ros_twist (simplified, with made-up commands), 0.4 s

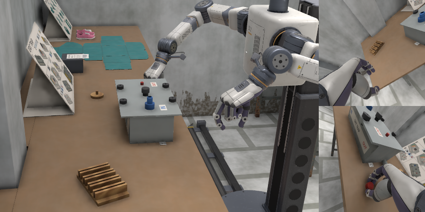R 466 -282 16, 0 0 -100, 72 69 0, 19, tips 15 27 125, 24 61 126, 6 61 126, -10 40 66, -22 39 59. L 379 481 218, 0 0 -100, -100 0 0, 42, tips 15 -18 124, 24 -76 126, 7 -75 126, -10 -40 66, -22 -40 59. Base. Camera 792 1525 752, -17 -90 -40, -98 18 3

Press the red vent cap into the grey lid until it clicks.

right_twist: {linear: {x: 0.000, y: 0.000, z: 0.000}, angular: {x: 0.00, y: 0.00, z: 0.00}}
right_gripper: {position: 0.001}
right_thumb: {thumb_x: 0.007, thumb_y: 0.054, thumb_z: -0.023}
right_index: {index_x: -0.004, index_y: -0.021, index_z: -0.010}
right_middle: {middle_x: -0.002, middle_y: -0.022, middle_z: -0.013}
right_ring: {ring_x: 0.000, ring_y: 0.000, ring_z: -0.008}
right_little: {little_x: 0.002, little_y: 0.000, little_z: -0.007}
left_twist: {linear: {x: 0.000, y: 0.000, z: 0.000}, angular: {x: 0.00, y: 0.00, z: 0.00}}
left_gripper: {position: 0.042}
left_thumb: {thumb_x: 0.000, thumb_y: 0.000, thumb_z: 0.000}
left_index: {index_x: 0.000, index_y: 0.000, index_z: 0.000}
left_middle: {middle_x: 0.000, middle_y: 0.000, middle_z: 0.000}
left_ring: {ring_x: 0.000, ring_y: 0.000, ring_z: 0.000}
left_little: {little_x: 0.000, little_y: 0.000, little_z: 0.000}
cmd_vel: {linear: {x: 0.000, y: 0.000}, angular: {z: 0.000}}
